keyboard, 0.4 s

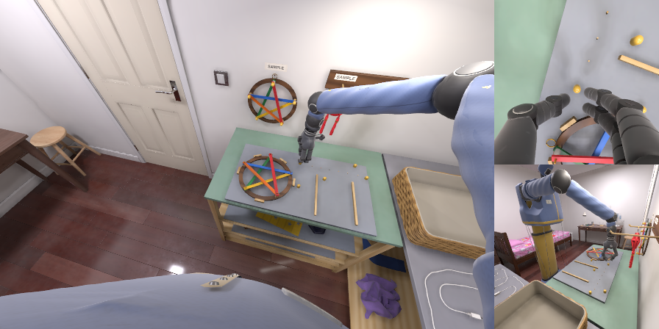R 309 802 699, 0 100 1, 2 1 -100, 22, tips 0 -23 177, 15 22 178, -15 22 178. Base. Camera 886, 0 78 62, 100 0 0

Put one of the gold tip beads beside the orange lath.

> d4 f10 w4 k1 q1
